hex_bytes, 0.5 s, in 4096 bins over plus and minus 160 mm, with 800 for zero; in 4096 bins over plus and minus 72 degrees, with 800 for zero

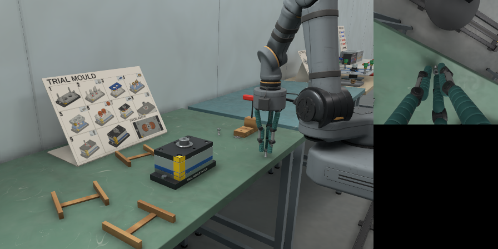R 263 377 943, 1 100 -1, 52 -1 -85, 16. Base. Camera 411, 0 30 95, 100 1 0

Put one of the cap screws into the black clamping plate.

800800800800800800EEE800800800
